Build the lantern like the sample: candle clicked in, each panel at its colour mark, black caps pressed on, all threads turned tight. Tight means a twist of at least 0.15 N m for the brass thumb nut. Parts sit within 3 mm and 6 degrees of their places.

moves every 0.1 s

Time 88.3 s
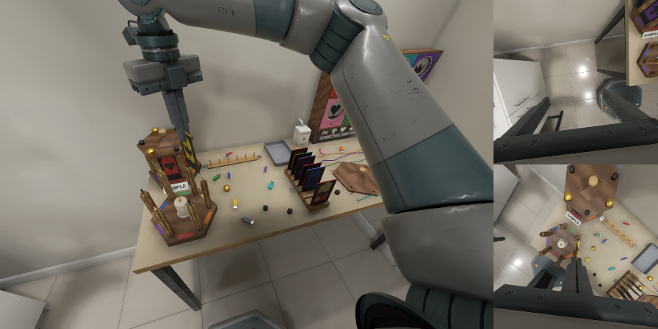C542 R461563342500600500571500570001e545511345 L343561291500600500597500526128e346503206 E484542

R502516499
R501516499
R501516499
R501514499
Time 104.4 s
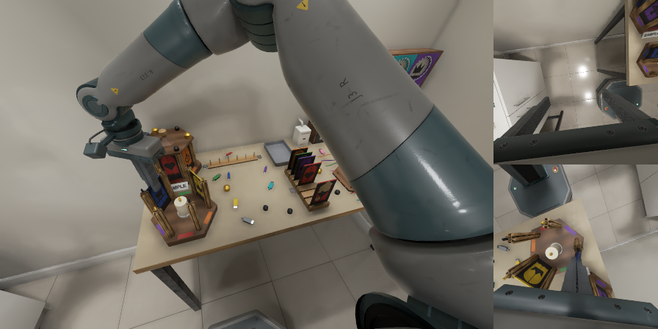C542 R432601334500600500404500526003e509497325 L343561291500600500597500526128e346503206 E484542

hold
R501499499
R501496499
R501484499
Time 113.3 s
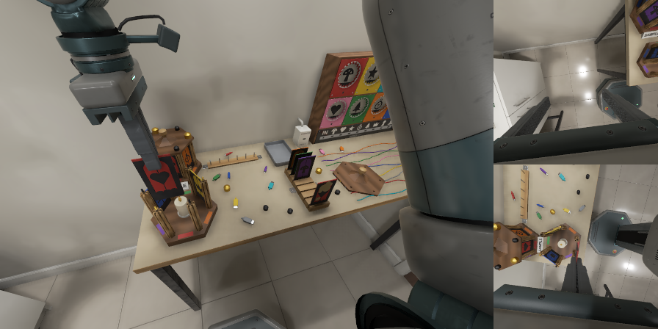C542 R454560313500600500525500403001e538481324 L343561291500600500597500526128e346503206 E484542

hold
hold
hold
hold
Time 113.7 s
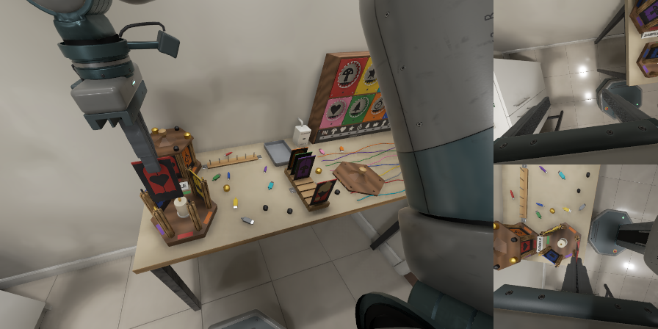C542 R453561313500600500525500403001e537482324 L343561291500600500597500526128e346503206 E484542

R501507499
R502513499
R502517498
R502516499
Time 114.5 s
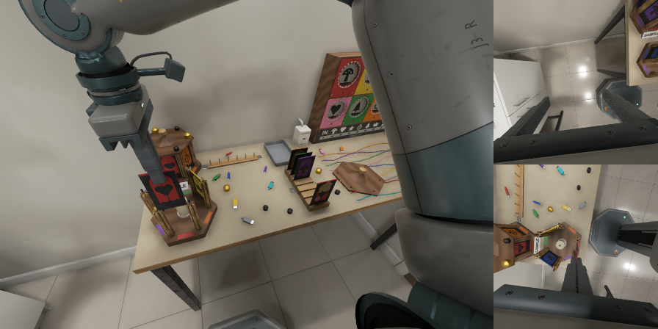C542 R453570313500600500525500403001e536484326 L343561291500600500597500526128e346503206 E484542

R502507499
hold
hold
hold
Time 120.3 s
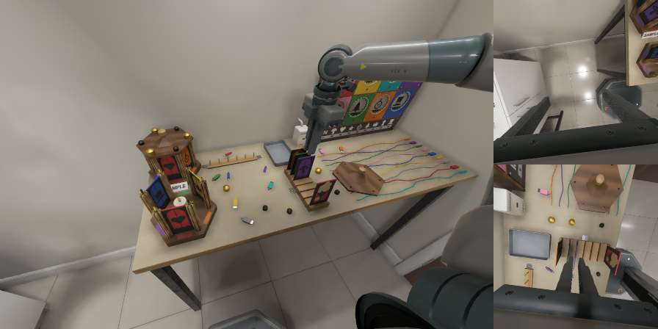C542 R554593367500600500525500403013e625518320 L342561291500600500597500526128e345503206 E484542

R500523501
R501528500
R501526499
R501521499e499506504
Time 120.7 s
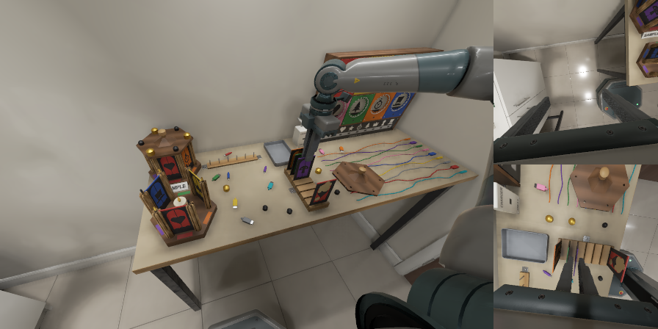C542 R554602367500600500525500403013e625522322 L342561291500600500597500526128e345503206 E484542

R501515499
R501510499
R500506499
hold
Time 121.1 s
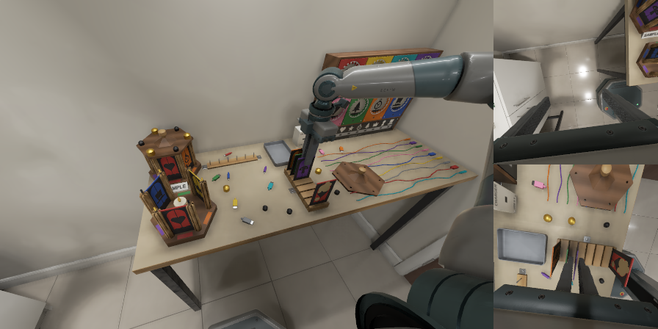C542 R554605367500600500525500403013e625523322 L342561291500600500597500526128e345503206 E484542

hold
R501499499500500500487
R501499499
hold
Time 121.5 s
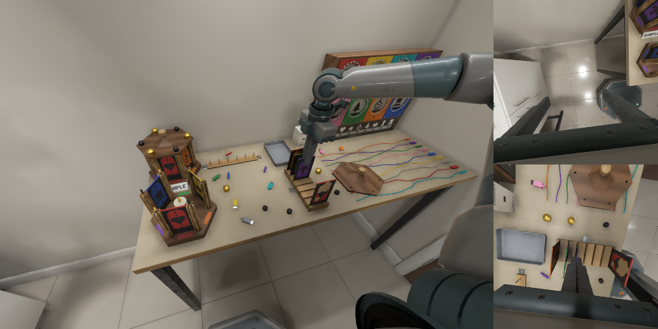C542 R554606367500600499525499403001e625523322 L342561291500600500597500526128e345503206 E484542

hold
hold
hold
R500484501
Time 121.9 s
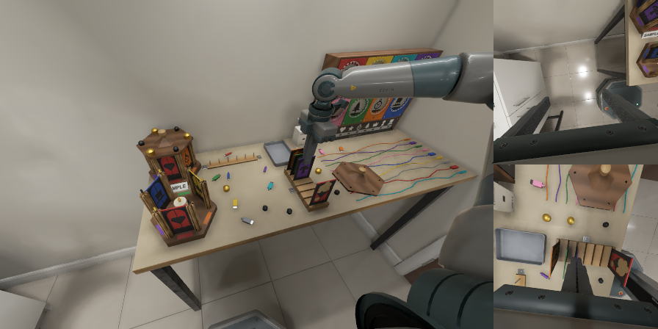C542 R554606367501600499525499403001e624523323 L342561291500600500597500526128e345503206 E484542

R500468501
R500448501
R500436500e498475490
R500429499e495471489
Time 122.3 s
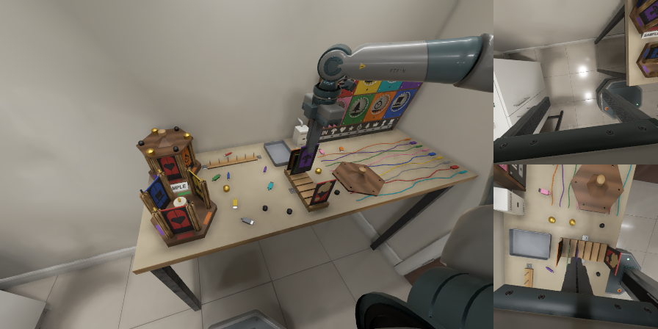C542 R554590367500600500525500403001e625519320 L342561291500600500597500526128e345503206 E484542

R500426499e492469490
R499425498e490470492
R495427496500501500500e486469494
R481439489500505500500e479468498
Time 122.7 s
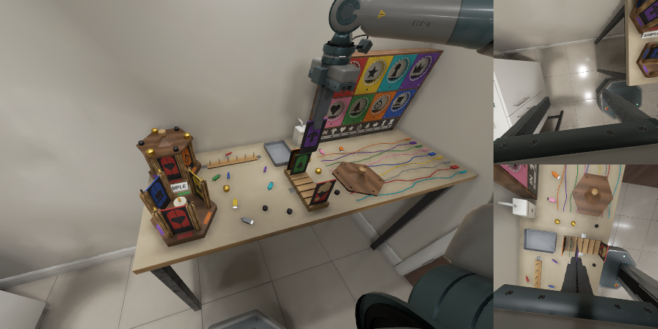C542 R553567367500600500525500403001e622509317 L342561291500600500597500526128e345503206 E484542

R464454482500509500500e471467502
R448471476500513500500e464468507
R439484472500516500500e459469509
R435492470500517500500e455470510
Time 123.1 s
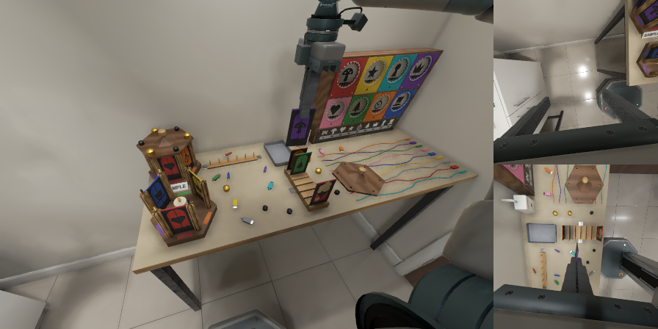C542 R537557360500600500511500401001e613498318 L342561291500600500597500526128e345503206 E484542

R434496469500517500500e452470509
R434497469500517500500e449471508
R433497468500517501500e446472506
R433498468500518501500e444473504
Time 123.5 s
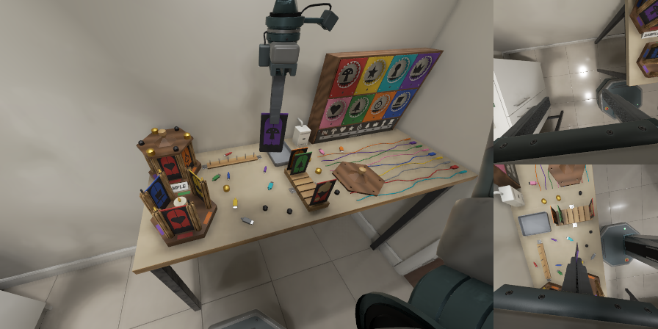C542 R515556351501600500492500400001e597488321 L342561291500600500597500526128e345503206 E484542

R433497469500518501500e442474502
R434497469500518501500e439476500
R434497469500517501500e438477497
R434498469500517501500e436479495
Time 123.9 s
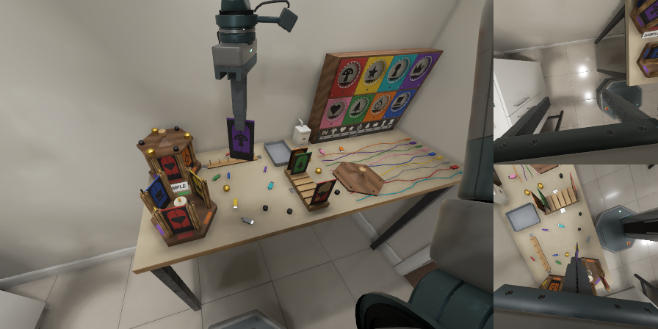C542 R493556342501600500472501404001e578480321 L343561291500600500597500526128e346503206 E484542

R433497469500517501500e435481492
R433497469500517501500e434484489
R434497469500517501500e433486487
R434497469500517501500e433489484
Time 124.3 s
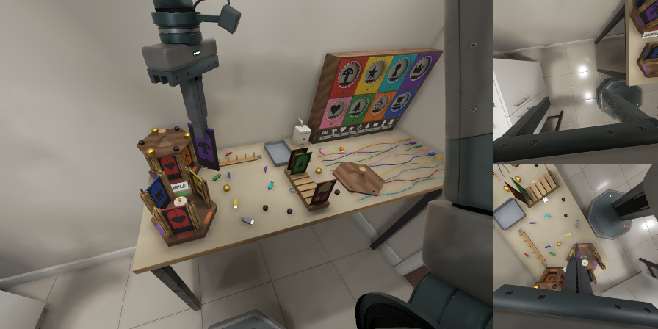C542 R472555333501600500454501411001e557474318 L343561291500600500597500526128e346503206 E484542

R434497469500517501500e433491482
R434498469500518501500
R434499469500517501500
R438504470500516501500
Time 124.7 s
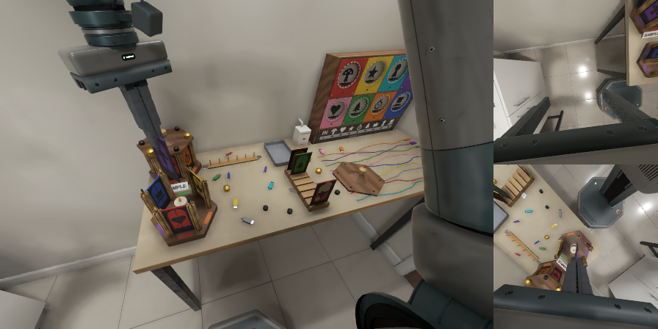C542 R450554324501600500438501421001e536471312 L343561291500600500597500526128e346503206 E484542

R444510473500515501500
R460517480500511501500
R476521488500507501500
R489517494e484505497
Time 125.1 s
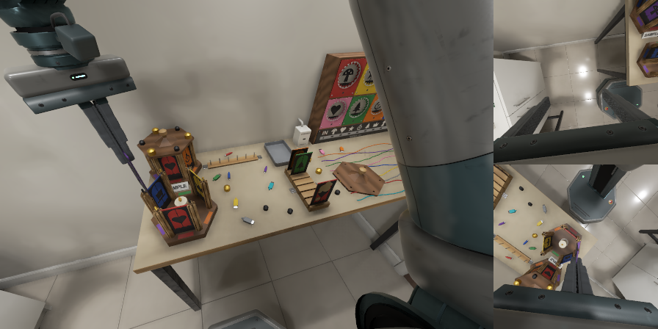C542 R437560318501600500429500429001e521473308 L343561291500600500597500526128e346503206 E484542

hold
hold
hold
hold
hold
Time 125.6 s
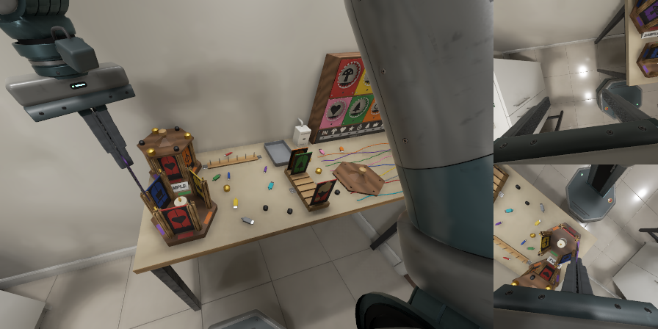C542 R436561318500600500429500430001e519473308 L343561291500600500597500526128e346503206 E484542

R502507500
R503513500
R503517500
R502516499
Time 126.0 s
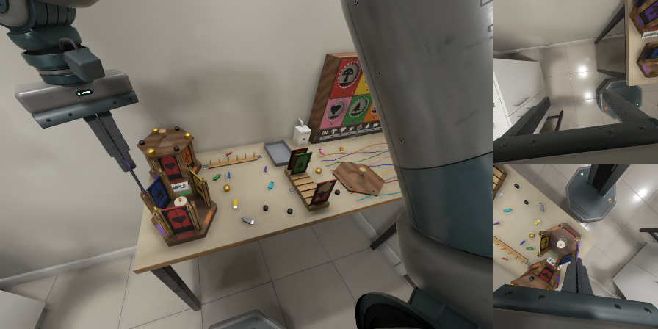C542 R437565318500600500429500430001e519474309 L343561291500600500597500526128e346503206 E484542

R502516499
R501516499
R501514499
R501511499
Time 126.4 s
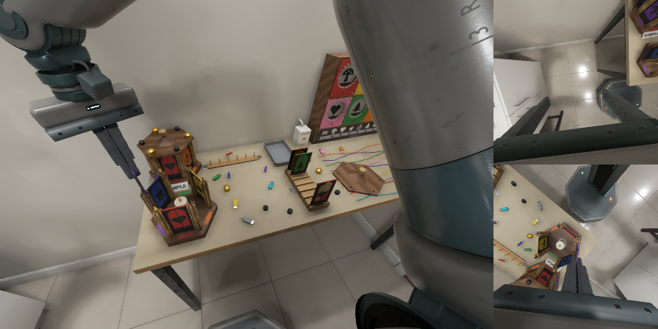C542 R437570318500600500429500430001e518476310 L343561291500600500597500526128e346503206 E484542

hold
R502503499
hold
hold
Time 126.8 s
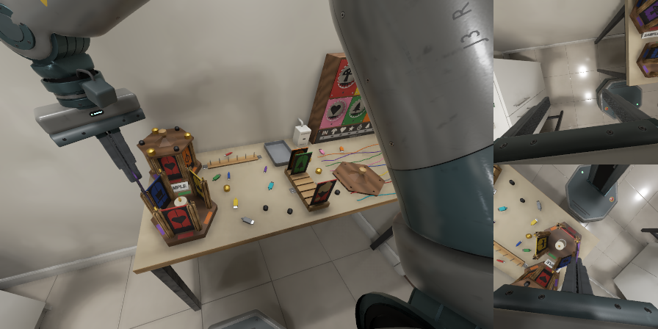C542 R437572318500600500429500430001e517476310 L343561291500600500597500526128e346503206 E484542

hold
R501511500
R501525499
R501542499
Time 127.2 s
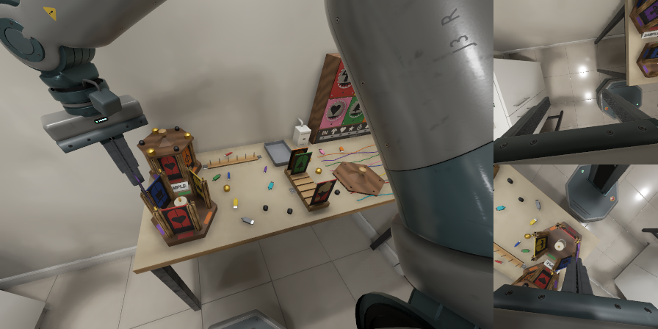C542 R437576318500600500429500430001e516477311 L343561291500600500597500526128e346503206 E484542

R501552499
R501555499
R502552499e481519507
R502542499e483516505
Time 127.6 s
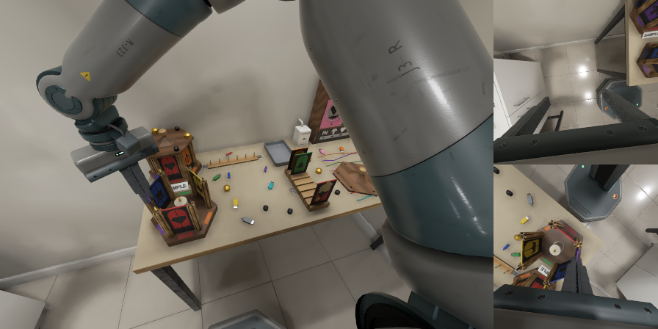C542 R437594318500600500429500430001e511483314 L343561291500600500597500526128e346503206 E484542

R502531499e486513504
R502521499e491512506
R502514499e495511508
Re497509507
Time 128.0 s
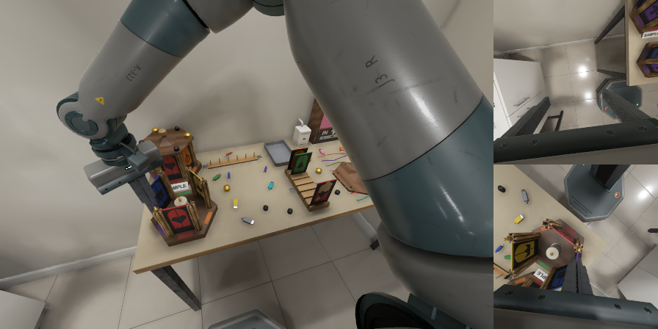C542 R437601318500600500429500430001e509486316 L343561291500600500597500526128e346503206 E484542

R501503499
hold
hold
hold
R501502500500500500512
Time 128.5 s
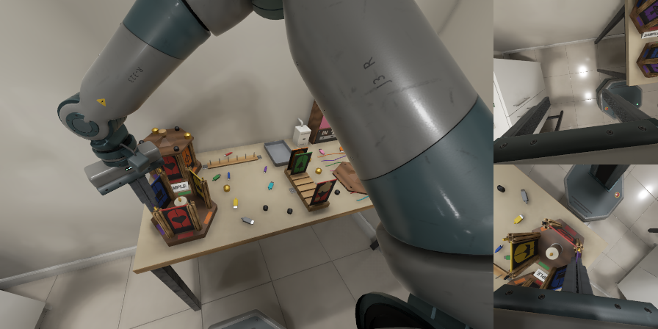C542 R437601318500600500429500430001e509487317 L343561291500600500597500526128e346503206 E484542

hold
hold
hold
R501490499
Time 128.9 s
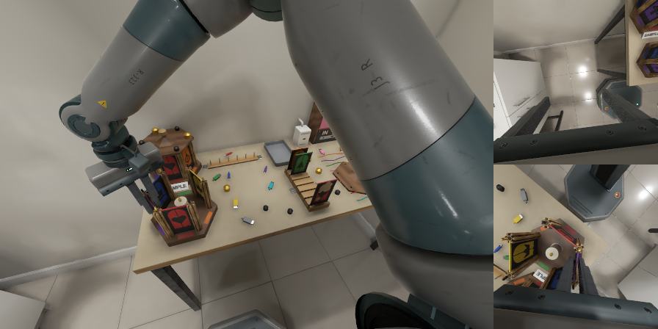C542 R437602318500600500429500430013e508488317 L343561291500600500597500526128e346503206 E484542

R501475499
R503458500500501500500
R507444502500503500500
R516444506500508500500
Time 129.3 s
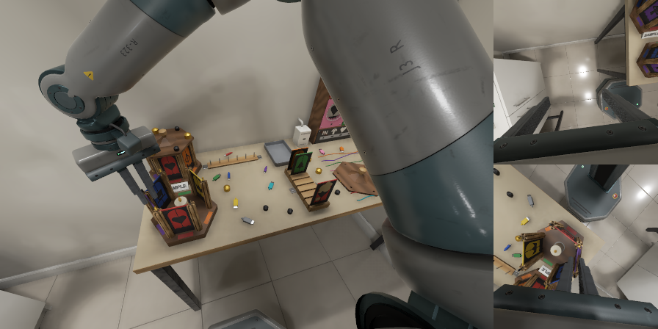C542 R438589318500600500428500431013e513483315 L343561291500600500597500526128e346503206 E484542

R529456513500514500500
R540474518500520500500
R547489521500523500500
R550498523500525500500e535485498
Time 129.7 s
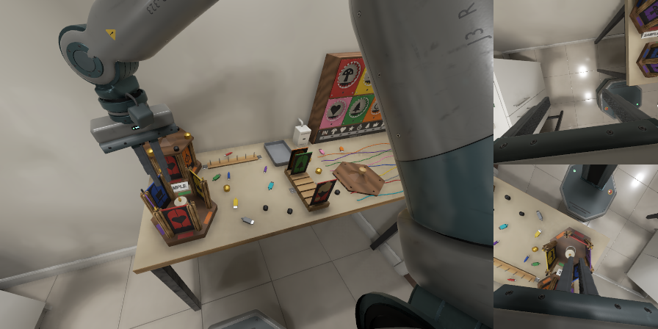C542 R450581324500600500415500448013e524476314 L343561291500600500597500526128e346503206 E484542

R550502523500526500500
R551504523500526500500
R550505523500526500500e536495506
R550505523500526500500e541503515
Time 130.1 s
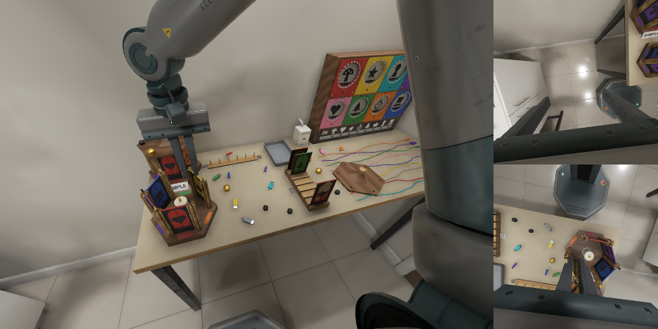C542 R465582331499600500403499474013e536472314 L343561291500600500597500526128e346503206 E484542

R551505523500525499500e546510521
R551505523500525499500e549515524
R551506523500525499500e551518524
R550505523500526500500e553520523
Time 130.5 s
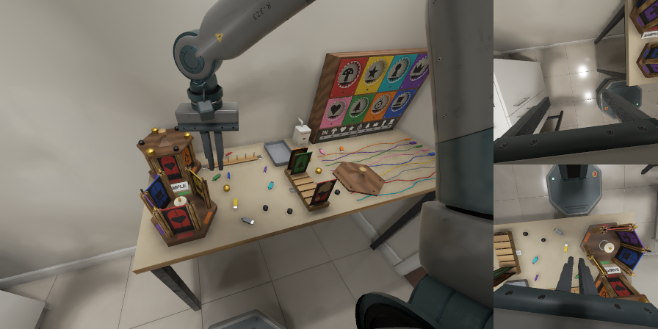C542 R481584338500600500400500502013e552475320 L343561291500600500597500526128e346503206 E484542

R550505523500526500500e554523522
R550505523501526500500e554526521
R550506523501525499500e554529519
R550506523500525499500e554532517
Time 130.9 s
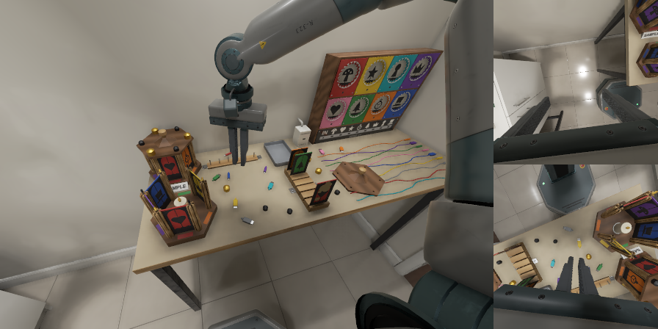C542 R497586346500600500405500530013e570483326 L343561291500600500597500526128e346503206 E484542

R550506523500525499500e554535515
R550505523500526500500e554536511
R550505523500526500500e551533506
R550505523500526500500e549533503
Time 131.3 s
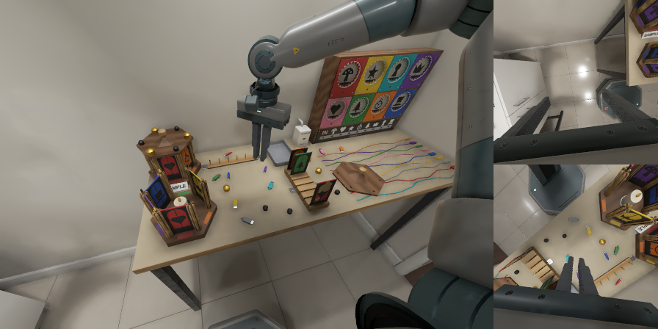C542 R512587353499600500417500556013e588494329 L343561291500600500597500526128e346503206 E484542

R550505523500526499500e546531501
R551506523500526499500e545533500
R551506523501525499500e541528496
R551506523501525499500e539528494
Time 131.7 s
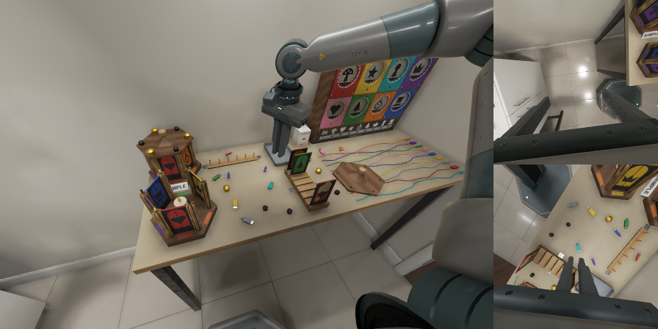C542 R528590360500600500436500577013e603504328 L342561291500600500597500526128e345503206 E484542

R550505523501525500500e537529493
R550505523500526500500
R550506523500526500500
R546505521500524499500
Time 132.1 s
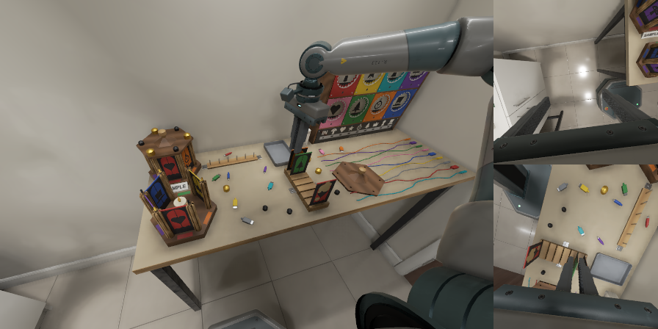C542 R543592368500600500460500592013e615512325 L342561291500600500597500526128e345503206 E484542

R539504518500520499500e522520493
R529503513500515499500e516519496
R518502507
hold
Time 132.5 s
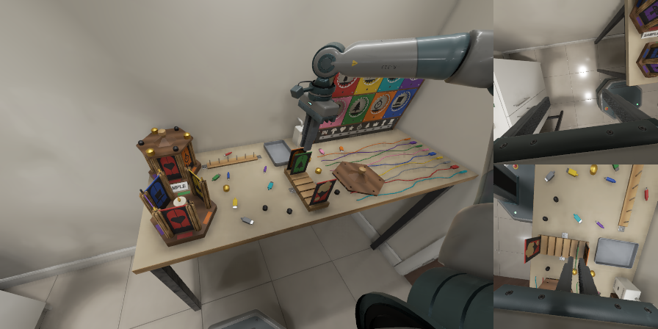C542 R552593372500600499475501597013e621517323 L342561291500600500597500526128e345503206 E484542

hold
hold
hold
R500506500
R500513501501499500500
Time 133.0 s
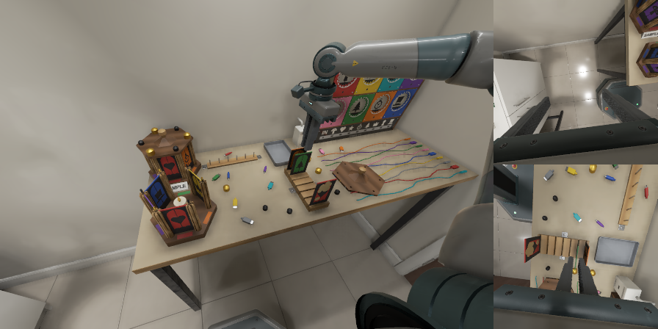C542 R553593372500600500476500597013e622518323 L342561291500600500597500526128e345503206 E484542

R500522501
R500528500
R500527499
R500522499
